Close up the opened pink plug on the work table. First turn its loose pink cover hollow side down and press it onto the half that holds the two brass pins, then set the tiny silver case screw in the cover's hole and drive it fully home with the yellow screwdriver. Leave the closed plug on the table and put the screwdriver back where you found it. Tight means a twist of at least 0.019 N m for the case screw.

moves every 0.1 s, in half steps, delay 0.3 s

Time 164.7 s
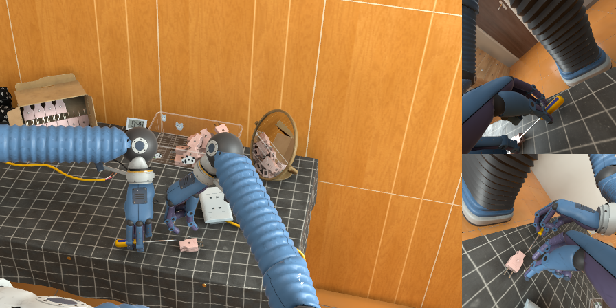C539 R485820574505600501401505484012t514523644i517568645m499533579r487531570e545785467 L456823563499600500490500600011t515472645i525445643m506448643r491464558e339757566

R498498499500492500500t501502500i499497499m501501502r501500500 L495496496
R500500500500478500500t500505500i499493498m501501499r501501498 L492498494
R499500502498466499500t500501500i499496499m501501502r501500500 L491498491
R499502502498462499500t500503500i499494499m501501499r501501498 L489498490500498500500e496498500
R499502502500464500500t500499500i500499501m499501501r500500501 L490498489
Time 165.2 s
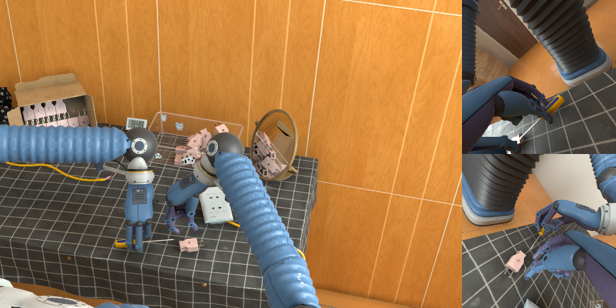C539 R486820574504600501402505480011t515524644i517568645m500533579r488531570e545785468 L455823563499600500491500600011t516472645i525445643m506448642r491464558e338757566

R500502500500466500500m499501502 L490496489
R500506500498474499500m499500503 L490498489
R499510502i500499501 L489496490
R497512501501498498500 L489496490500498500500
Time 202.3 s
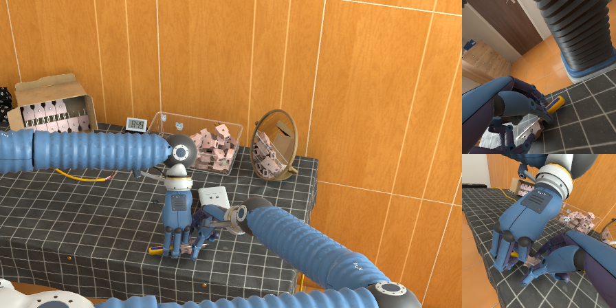C539 R489824561451586490474496597027t516511644i515573642m506534582r492524571e571736441 L476825560492600498486501599011t515473644i524445643m507448642r491464558e362757560

R499494497
hold
hold
hold
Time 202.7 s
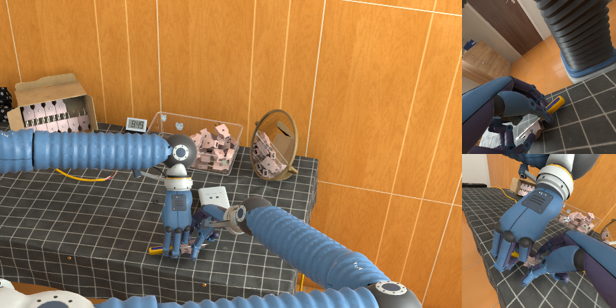C539 R489824561451587491474496596027t516511644i515573642m506534582r492524571e571735441 L476825560492600498486501599011t515473644i524445643m507448642r491464558e362757560

hold
R497496501
hold
hold
R497494501
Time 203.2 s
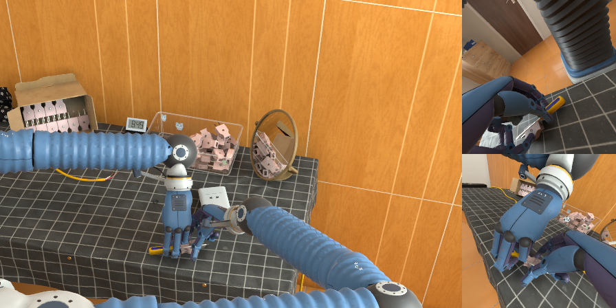C539 R489824561451587491474496596027t516511644i515573642m506534582r492524571e571735440 L476825560492600498486501599011t515473644i524445643m507448642r491464558e362757560

hold
hold
hold
hold
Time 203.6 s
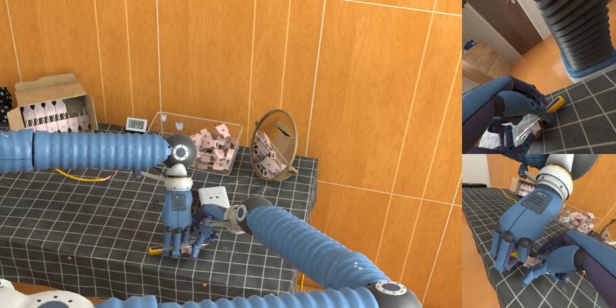C539 R489823562451587491474496596027t516511644i515572642m506534582r492524571e571735441 L476825560492600498486501599011t515473644i524445643m507448642r491464558e362757560

hold
hold
hold
hold
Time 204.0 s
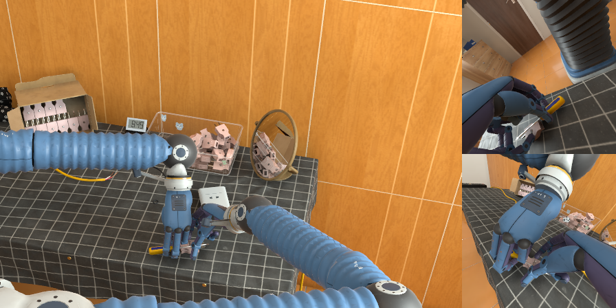C539 R489823562451587491474496596027t516511644i515572642m506534582r492524571e571735441 L476825560492600498486501599011t515473644i524445643m507448642r491464558e362757560

hold
hold
Lt502472497m499510495
hold
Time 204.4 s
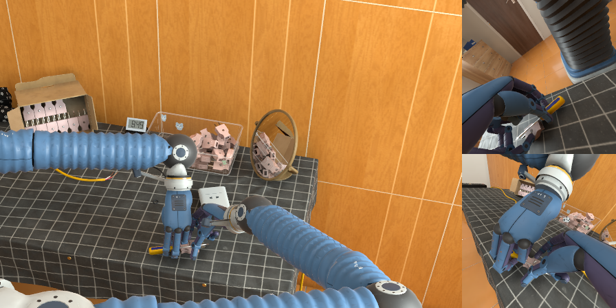C539 R489823562451587491474496596027t516511644i515572642m506534582r492524571e571735441 L476825560492600498486501599011t515473644i524445643m507448642r491464558e362757560

hold
hold
hold
hold
hold
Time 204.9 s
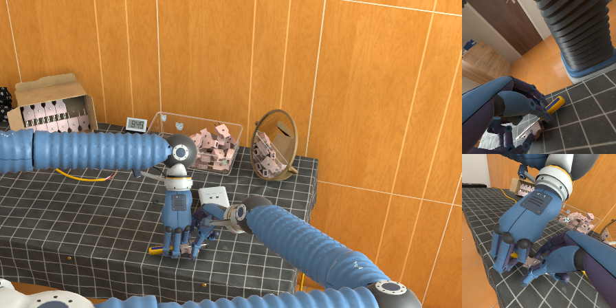C539 R489823562451587491474496596027t516511644i515572642m506534582r492524571e571735441 L476825560492600498486501599011t515473644i524445643m506448642r491464558e362757560

hold
hold
hold
R497496496
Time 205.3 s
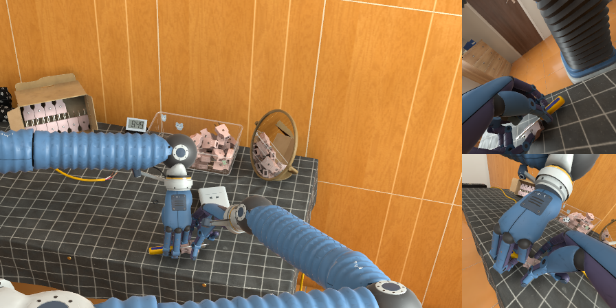C539 R489823562451587491474496596027t516511644i515572642m506534582r492524571e571735441 L476825560492600498486501599011t515473644i524445643m506448642r491464558e362757560

R498496495502502501500
hold
R499498497500500500500
R497498496
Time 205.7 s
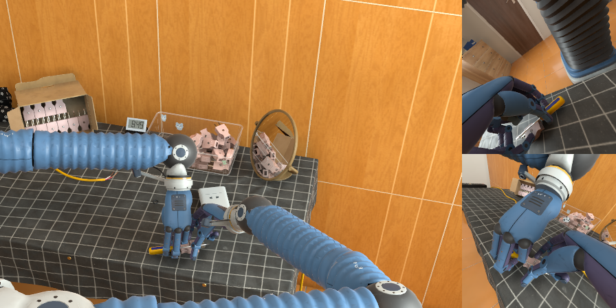C539 R489823561451587491474496597027t516511644i515572642m506534582r492524571e571735441 L476825560492600498486501599011t515473644i524445643m506448642r491464558e362757560

R497496496
hold
R499494497
hold
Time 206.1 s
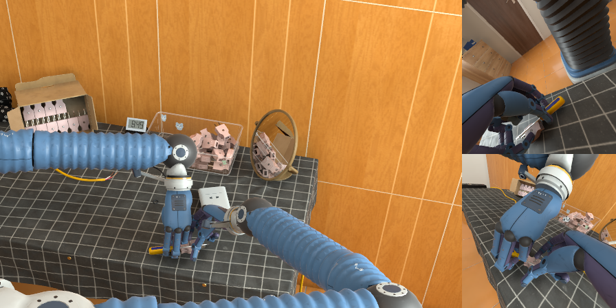C539 R489824561451587491475495597027t516511644i515572642m506534582r492524571e571736440 L476825560492600498486501599011t515473644i524445643m506448642r491464558e362757560

hold
hold
hold
hold
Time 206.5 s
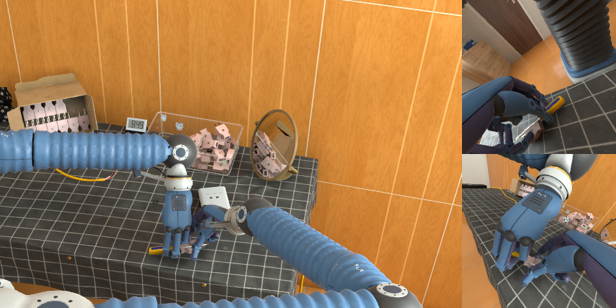C539 R489823561451587491475495597027t516511644i515572642m506534582r492524571e572735440 L476825560492600498486501599011t515473644i524445643m506448642r491464558e362757560

hold
hold
hold
hold
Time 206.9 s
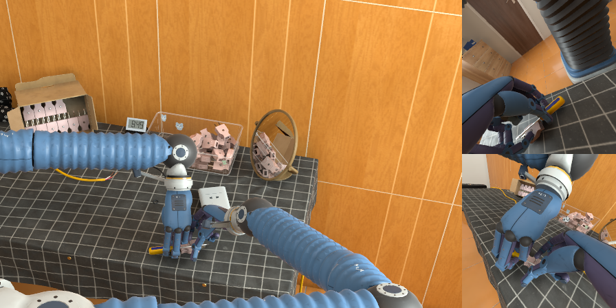C539 R489823561451587491475495597027t516511644i515572642m506534582r492524571e572735440 L476825560492600498486501599011t515473644i524445643m506448642r491464558e362757560

R497498501
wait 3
R499496497 Lt504472498i496518491m499509496
hold
R497496496
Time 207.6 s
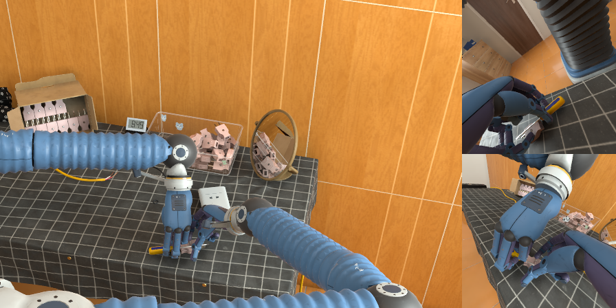C539 R489824561451587491475495597027t516511644i515572642m506534582r492524571e571736440 L476825560492600498486501599011t515473644i524445643m506448642r491464558e362757560

hold
hold
hold
hold
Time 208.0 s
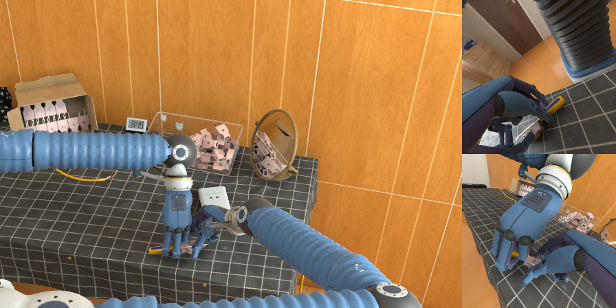C539 R489824561451587491475495597027t516511644i515572642m506534582r492524571e571736440 L476825560492600498486501599010t515472645i525446643m505448642r491464558e362757560

hold
hold
R499496497498498499500
hold
R497494496
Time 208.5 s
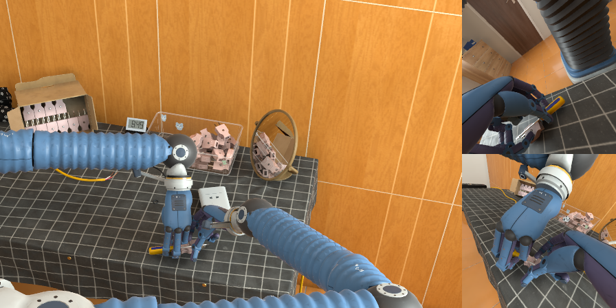C539 R489824561451587491475495597027t516511644i515572642m506534582r492524571e571736440 L476825560492600498486501599010t515472645i525446643m505448642r491464558e362757560

hold
hold
hold
R497494496
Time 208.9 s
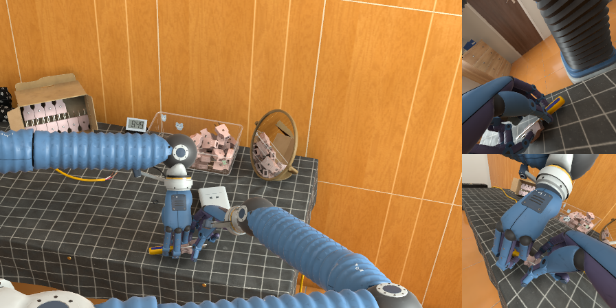C539 R489823560451587490474496596027t516511644i515572642m506534582r492524571e571736440 L476825560492600498486501599010t515472645i525446643m505448642r491464558e362757560

hold
hold
hold
hold
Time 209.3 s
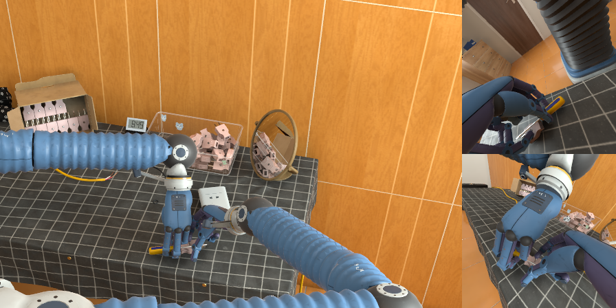C539 R489823560451587490474496596027t516511644i515572642m506534582r492524571e572735439 L476825560492600498486501599010t515472645i525446643m505448642r491464558e362757560

hold
Re499498506
R499496497503502499500
hold
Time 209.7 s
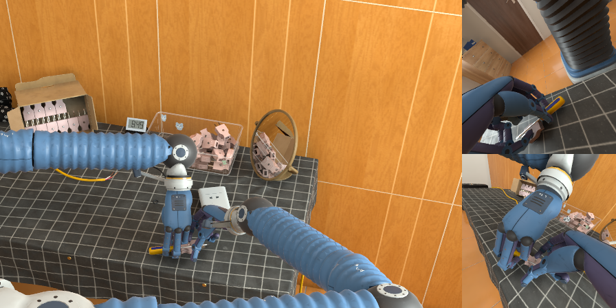C539 R489823560451587490474496596027t516511644i515572642m506534582r492524571e572735439 L476825560492600498486501599010t515472645i525446643m505448642r491464558e362757560

hold
R497496496
hold
hold
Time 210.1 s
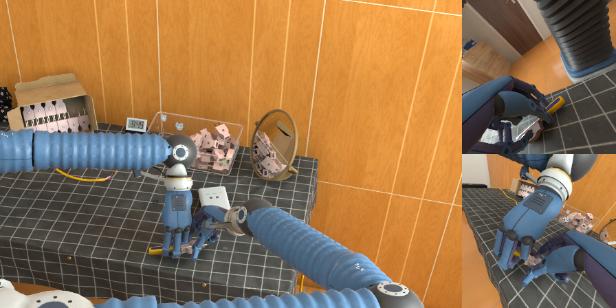C539 R489823560451587491474495597027t516511644i515572642m506534582r492524571e572734439 L476825560492600498486501599010t515472645i525446643m505448642r491464558e362757560

R499494497
Lt503472496i495519490m500508496
hold
hold
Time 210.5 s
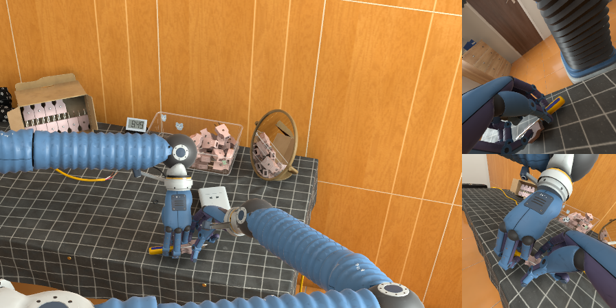C539 R489823560451587491474495597027t516511644i515572642m506534582r492524571e572734439 L476825560492600498486501599010t515472645i525446643m505448642r491464558e362757560

hold
hold
L497496496503502499500
hold
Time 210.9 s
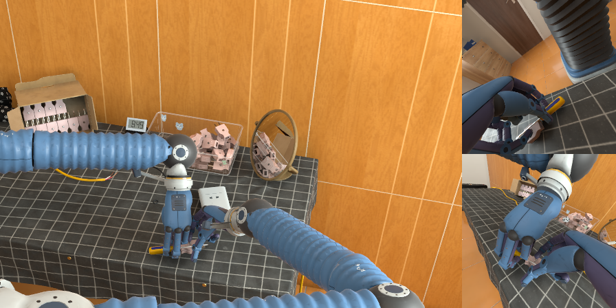C539 R490823559451587491474495597027t516511644i515572642m506534582r492524571e572734439 L476825560492600498486501599011t514473645i524446643m506448642r491464558e362757560

L496496498502500496500
hold
L496496498502500496500
L499494497502500496500
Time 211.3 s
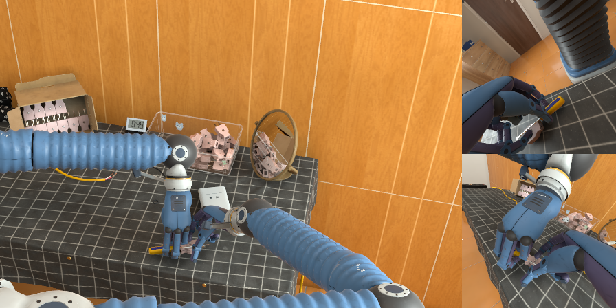C539 R490823559451587491474495597027t516511644i515572642m506534582r492524571e572734439 L476825560493600499487500599011t514473645i524446643m506448642r491464558e362757561

L496496498501500494500
L496496498501500494500
L496496498500500496500
L498496499500500496500
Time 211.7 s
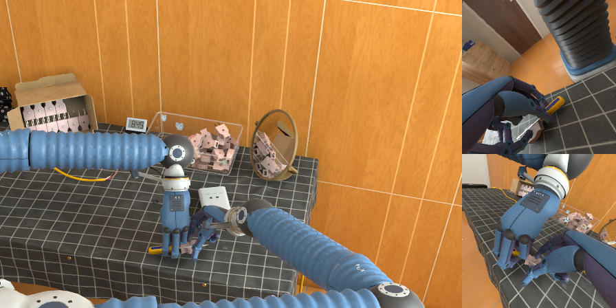C539 R490823559451587491474495597027t516511644i515572642m506534582r492524571e572734439 L476825560495600500487500599011t514473645i524446642m506448642r491464558e360757561

hold
hold
hold
hold
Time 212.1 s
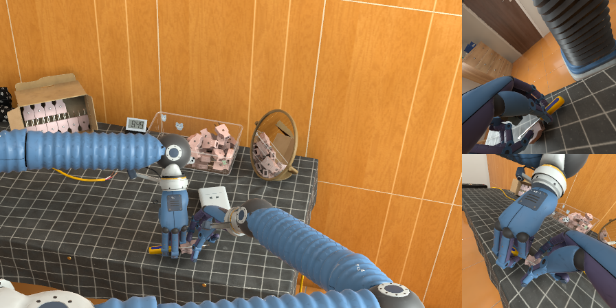C539 R490823559451587491474495597027t516511644i515572642m506534582r492524571e572734439 L476825560499600500487500599011t514473645i524446642m506448642r491464558e358758561

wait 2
L497496501
hold
L497496501
L497496501
L497496501
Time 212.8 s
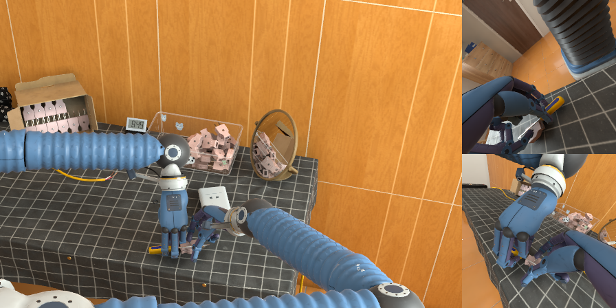C539 R490823559451587491474495597027t516511644i515572642m506534582r492524571e572734439 L476825561500600500487500599011t514473645i524446642m506448642r491464558e358758562

L497496501
L497496501
hold
hold
